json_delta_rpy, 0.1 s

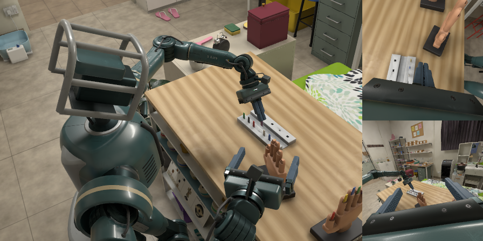R 411 -196 1241, 50 86 -7, 86 -49 13, 110. L 518 274 936, 23 -54 -81, -93 -38 -1, 1. Base. Camera 242 -760 1878, -1 75 -66, 99 -7 -10

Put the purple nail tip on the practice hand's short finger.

{"left": {"position": {"x": -2.5, "y": -20.7, "z": 7.8}, "rotation": {"roll": 0.0, "pitch": 0.2, "yaw": -1.3}, "grip": 0.00}}
